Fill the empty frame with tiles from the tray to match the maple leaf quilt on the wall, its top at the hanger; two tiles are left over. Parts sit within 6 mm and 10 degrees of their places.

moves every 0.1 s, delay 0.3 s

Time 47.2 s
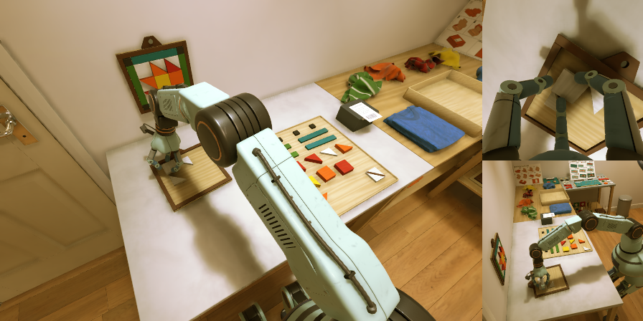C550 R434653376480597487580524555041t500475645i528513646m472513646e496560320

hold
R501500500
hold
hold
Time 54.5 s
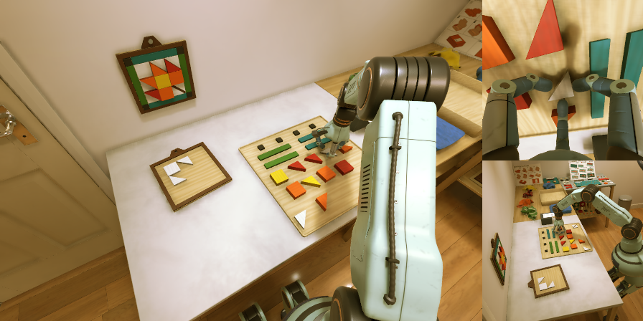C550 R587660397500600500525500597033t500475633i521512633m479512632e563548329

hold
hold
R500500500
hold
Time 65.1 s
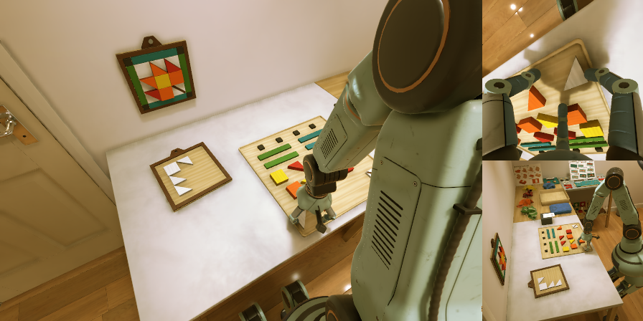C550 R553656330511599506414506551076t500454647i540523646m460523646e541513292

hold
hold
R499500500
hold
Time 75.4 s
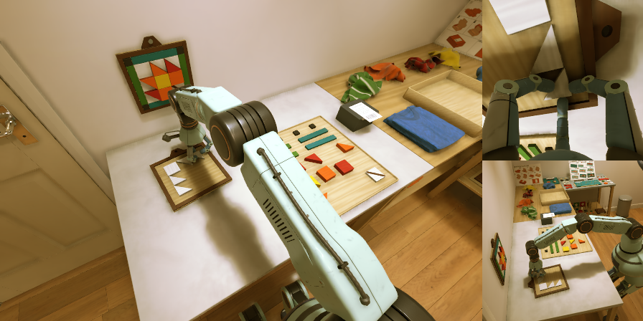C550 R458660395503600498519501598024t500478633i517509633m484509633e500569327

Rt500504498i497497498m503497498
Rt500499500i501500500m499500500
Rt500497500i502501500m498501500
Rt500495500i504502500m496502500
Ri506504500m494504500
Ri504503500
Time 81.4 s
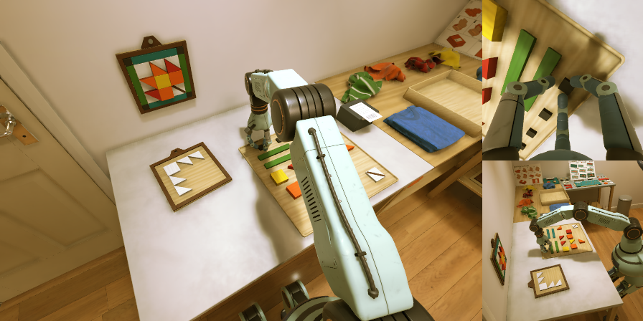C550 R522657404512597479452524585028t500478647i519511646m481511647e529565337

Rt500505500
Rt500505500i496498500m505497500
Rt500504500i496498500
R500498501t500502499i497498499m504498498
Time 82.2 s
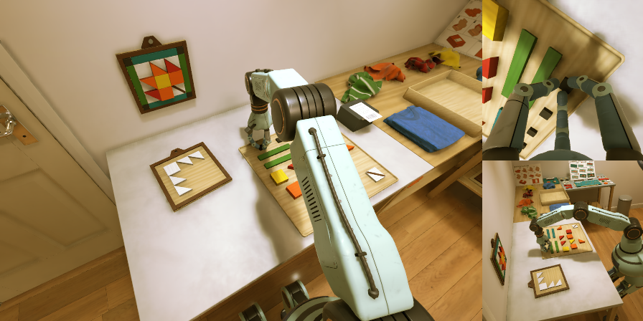C550 R522656404512597479452524584016t500486646i516508647m486507647e529564337

R449492498503462503500i494500499m504501499
R444497498503458503500m505501499
R443499498502457502500i494499498m506500498
R444500498502457500500i493499498
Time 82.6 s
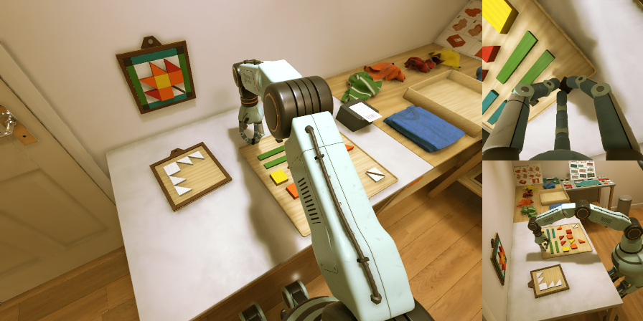C550 R511648404514598485429521567015t500486647i515507647m485507648e525559334

R444500498502457499500m507499498
R445501498502458498500i493499497m507499497
R445502498502459496500i492499497m508499497
R448503498501461495500i492499496m508499496
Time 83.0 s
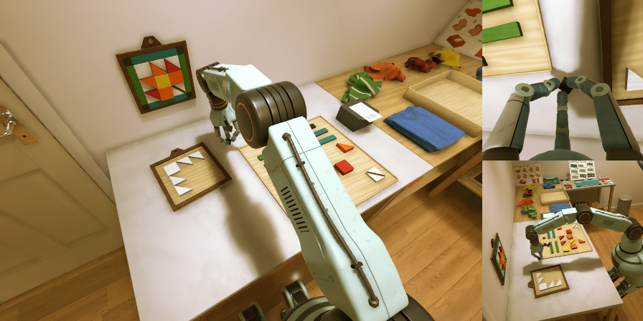C550 R487647404518598499402518511015t500486647i515508648m485508648e512560330

R462512499501471496500i491499496m509498496
R478519500501483497500i491498496
R491514500500492499500i490498496m510498496
R497505500i490498495m511498495
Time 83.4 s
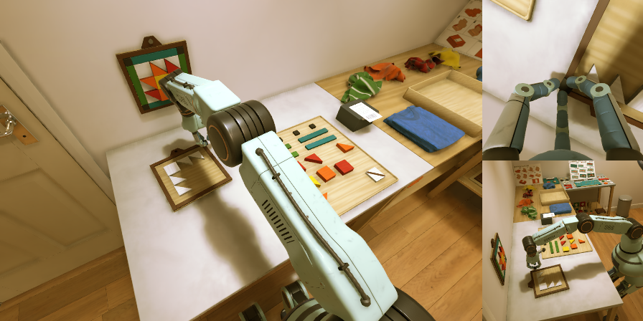C550 R464648404521597512414524454015t500486647i514507648m485508648e500567326

hold
Ri489498495m512498495
Rm512498494
Ri488499495m513498494
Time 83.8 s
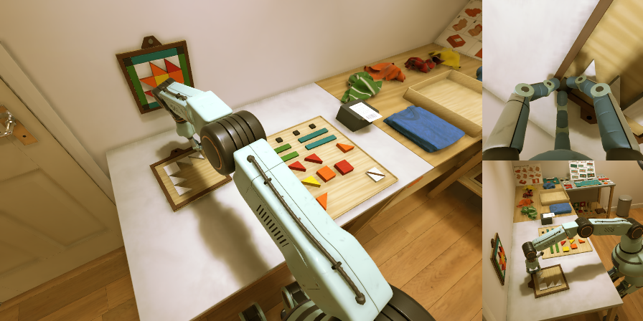C550 R460653404521597514420526445015t500486647i515507648m485508648e496573326

R499501501i487499495
R499502501500500501500i487499494m514497494
R499504501i486499494
R500504501
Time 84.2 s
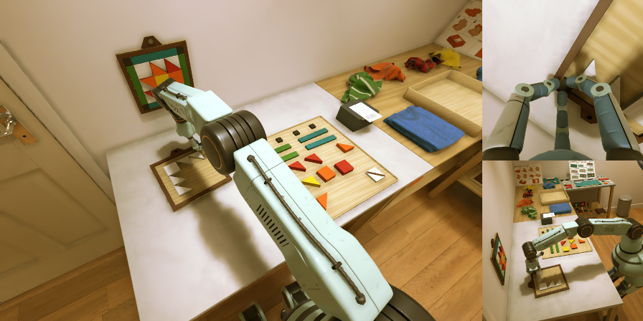C550 R460653404521597514420526446015t500486647i515507647m485508647e496573326

R501502499i485499494m515497493
R501501498i485499493m516497493
R501502499i484499493
R500505500m517497492
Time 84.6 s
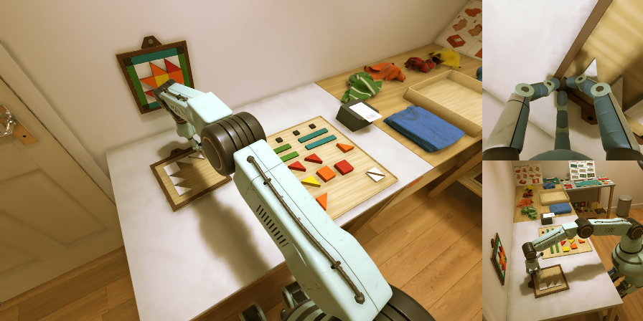C550 R460654404520597514420525445015t500486647i515507647m485508647e496574326

R500504502i483499493
R500501503i483499492m518496492
R501500502i482499492
hold
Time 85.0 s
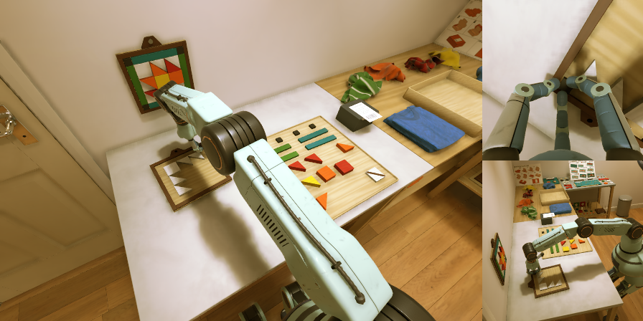C550 R460656404520597514420525446015t500486647i515507647m485508647e496574326

Ri481498491m519497491
hold
Rt500494500i485501491m515500491
R501500501
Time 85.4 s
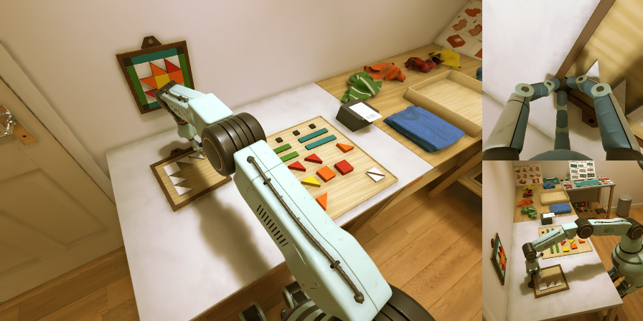C550 R460656405520597514420525446015t500486647i515508648m485507648e496575326

R502500502i486501491m514500491
Rm513500492
Rm512500493
Rm512500494
hold
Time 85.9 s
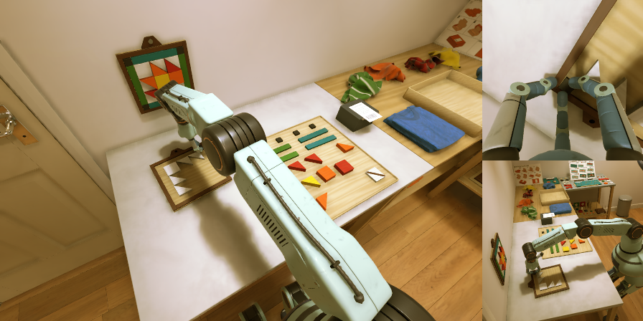C550 R461656405520597514420525445020t500481647i516511646m486508646e496575326

Ri485497493m511500495
Rt500498500i487498494m510501496
R500499500m509502497
Rt500499500m508502497
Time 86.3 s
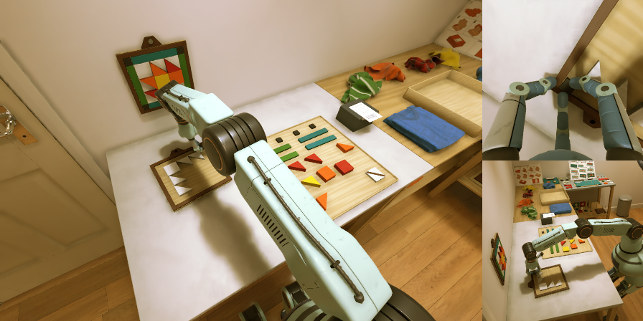C550 R461656405521597514420525445021t500480647i516511646m486509645e496575327

Ri488497494
Ri488497495m508501497
Ri489497496m508500498
Ri490497496m507500498
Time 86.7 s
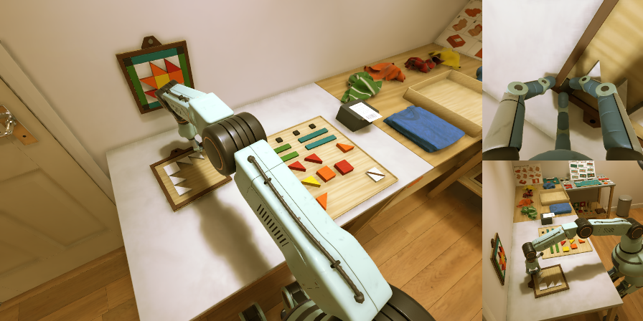C550 R461655405520597514420525445023t500479647i516511645m485510645e496575326

hold
Rm506500498
Rt500498500i493498497m504501498
Ri494498497m503501498
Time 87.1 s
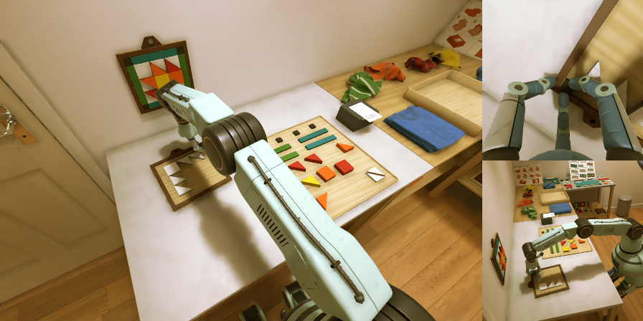C550 R461655405520597514420525446023t500479647i515511645m484511646e496575326

R500499500i495498498
Ri496498498m502501499
hold
Ri498499499m501501500
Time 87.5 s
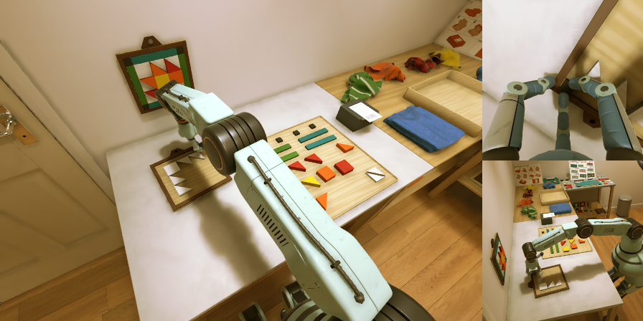C550 R461655405520597514420525446024t500478647i515511645m484511646e496575326

Rm500501500
Ri499500499
Rt500499500i502501500m497501501
Ri503501500m496500501
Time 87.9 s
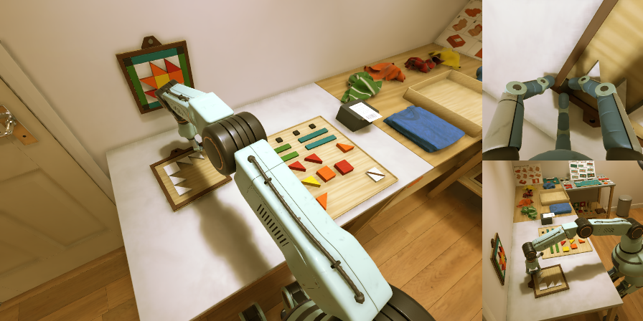C550 R461655405520597514420525446025t500477647i515510645m484512645e496574326

Ri504501501m496500501
Ri504501502
hold
Ri502501501
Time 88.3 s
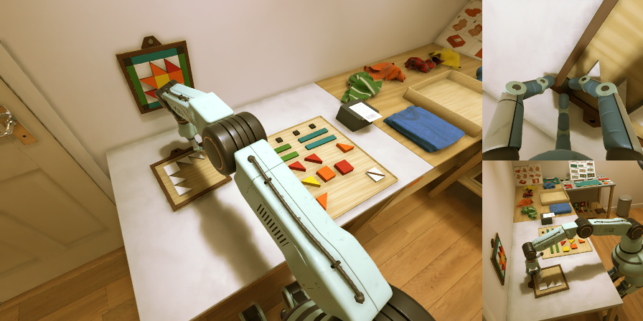C550 R461655405520597514420525446027t500476647i516511645m482513646e496574326

hold
R501496500
R504484500
R514476500
R536481498500501500500
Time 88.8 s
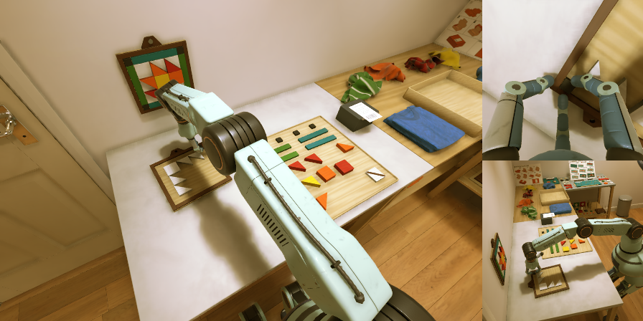C550 R461655405520597514420525446031t500476647i520512647m480512646e496574326

R555492497500502500500
R564496496500503500500
R566499496500503500500
R566500496500503499500
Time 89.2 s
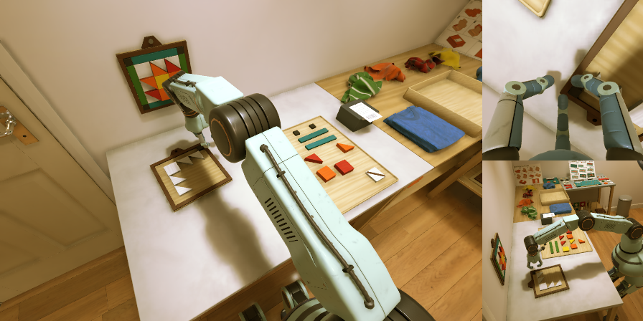C550 R472648404521597514419525446031t500476647i521512647m480512646e501563325

R565500496499503499500
R565499496499503500500
R565500496500503500500
R564501496500503499500
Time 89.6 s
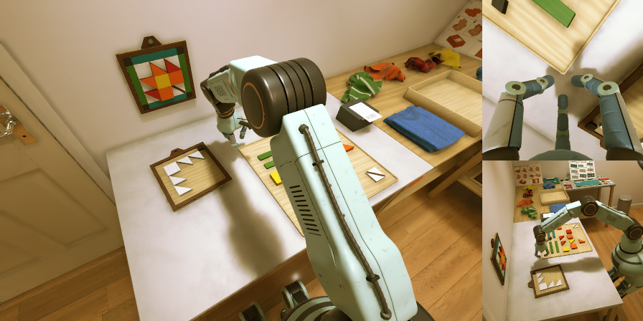C550 R500647402521597514417525450031t500476647i521512647m480512646e515547323

R556504497500503499500
R540512498
R522517499
R509512499
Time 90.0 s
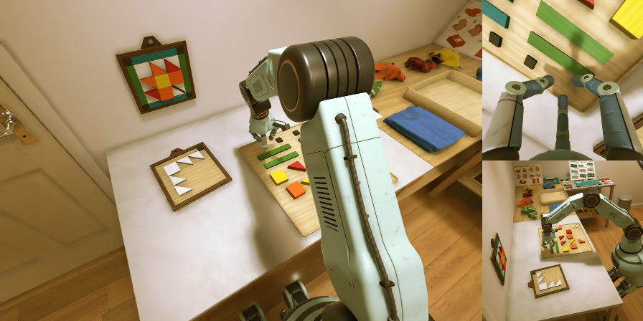C550 R528648400521597512415525453031t500476647i521512647m480512646e527539322

R502503500
hold
hold
R498508500t500502499i498499499m501499499
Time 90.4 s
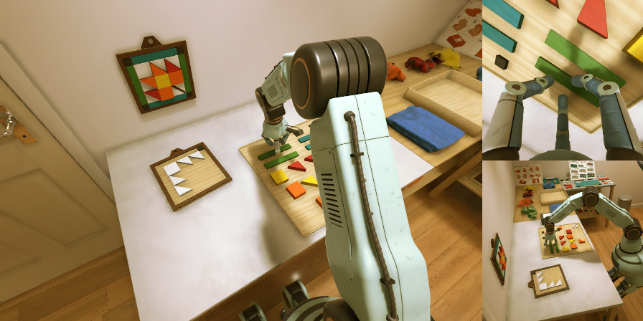C550 R536653400522597512415525454032t500476647i521512647m480512646e532539323

R497515499499500500500t500505498i494496498m505496498
R498512499t500502499i498498499m502498499
Rt500504499i495497498m505497498
Rt500504499i496497498m504498498
Rt500499501i500500501m500500501
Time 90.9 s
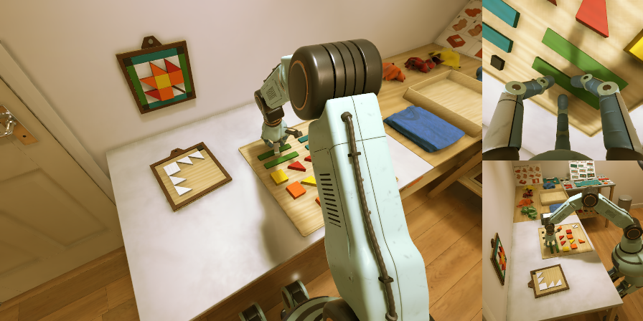C550 R536656400522597512415525454028t500478646i519511646m481511646e532541324

Rt500502501i499500502m500500502
R500501500
Rt500503501i497499501m502499501
R501501500t500504500i497498500m503498500
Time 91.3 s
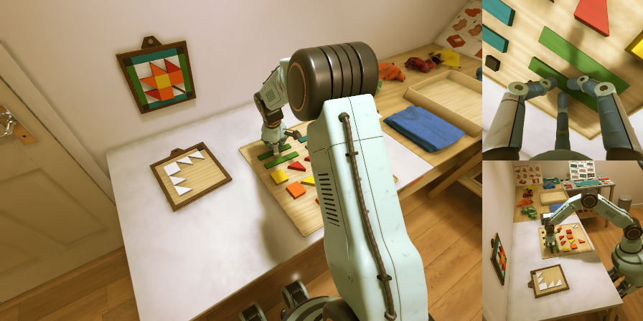C550 R536657400522597511415525454020t500481645i515509645m484509645e532541325

Rt500503500i500499500m504498500
Rt500502499i496498498m503498498
R500498500t500503498i493497496m506497496
R499488500i492497496m506497496
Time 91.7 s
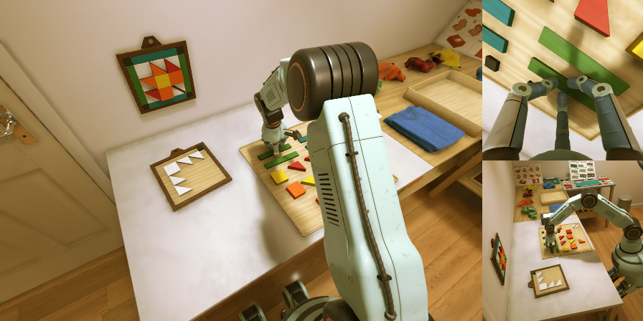C550 R536657400522597511415525454017t500485646i515508647m484508647e532541325

R496477499500502500500
R481475495500513502500
R463479491500524504500
R450487489499533504500
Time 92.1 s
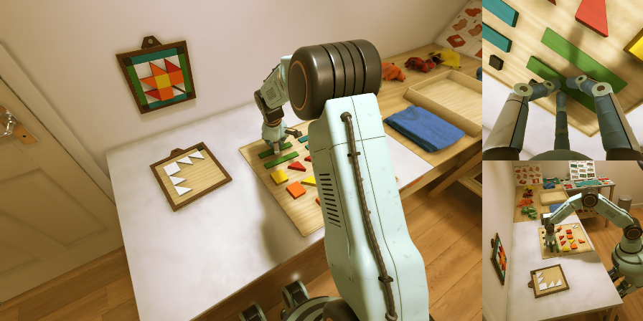C550 R536653399522597512415525454014t500488645i515506646m484506646e532540324

R444495488499538503500
R442499488498539502500
R441500487498539502500
R440501487498540501500
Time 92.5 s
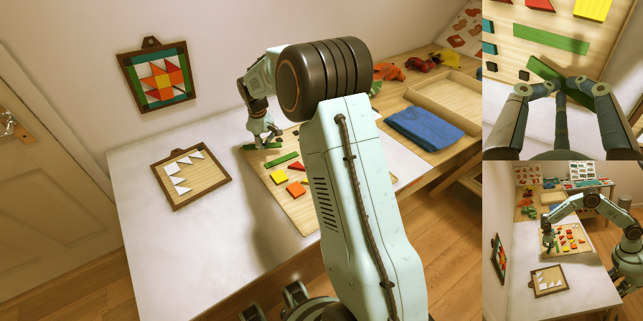C550 R519646396520598503403521490014t500488644i515506646m484506646e527538321

R440502487498540499500
R443504487498539498500
R448508488498535498500
R463515492498525498500
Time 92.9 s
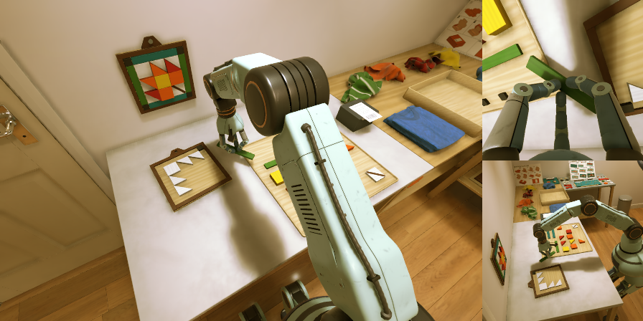C550 R493646390518598490414520546014t500488644i515506646m484506646e516546323

R478520495499515499500
R492514499500506500500
hold
R500500500
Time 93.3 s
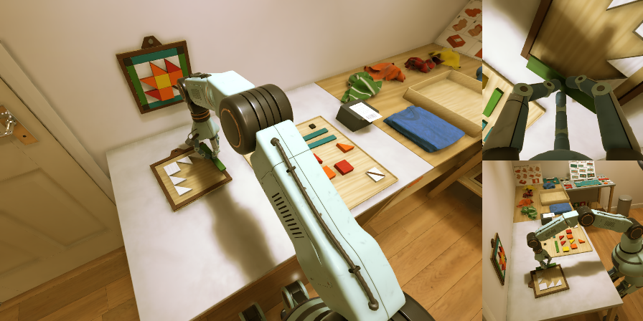C550 R474651385515597481443525578014t500488644i515506646m484506646e506559326

hold
hold
hold
hold
